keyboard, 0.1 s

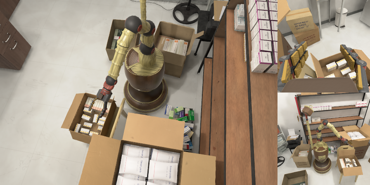R -396 1398 472, -49 51 -70, -82 1 58, 88. Base. Camera 2323, -5 91 41, 100 5 0

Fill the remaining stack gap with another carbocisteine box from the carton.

> a9 f6 w8 e1
